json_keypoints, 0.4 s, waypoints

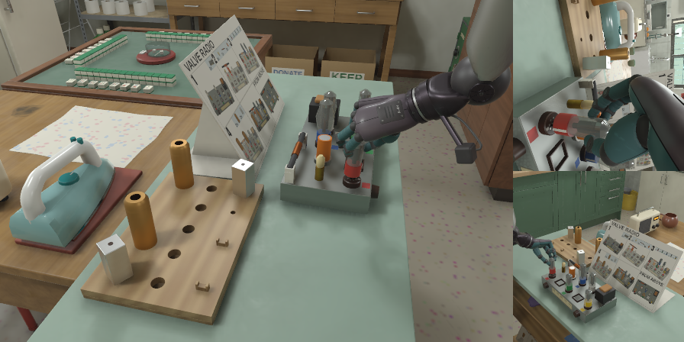R 451 -163 138, 27 -55 -79, 92 40 3, 21, tips 15 29 124, 24 64 126, 5 65 125, -10 43 56, -22 42 51. Base. Camera 476 513 525, 21 -80 -56, -97 -24 -1
{"arm": {"points": [418.6, -97.3, 233.0, 432.1, -171.1, 137.1, 469.3, -154.9, 138.5], "thumb": [14.9, 28.7, 124.1], "index": [24.2, 63.8, 125.5], "middle": [5.4, 64.8, 125.3], "ring": [-9.9, 43.4, 55.6], "little": [-21.7, 41.7, 50.7]}, "base": [0.0, 0.0, 0.000]}

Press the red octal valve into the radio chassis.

{"arm": {"points": [419.8, -98.6, 236.7, 438.5, -169.6, 140.9, 461.9, -159.1, 141.1], "thumb": [20.3, 58.4, 112.3], "index": [21.8, 48.5, 120.3], "middle": [5.2, 51.0, 119.9], "ring": [-10.1, 43.7, 55.3], "little": [-21.3, 41.7, 50.7]}, "base": [0.0, -0.1, 0.000]}
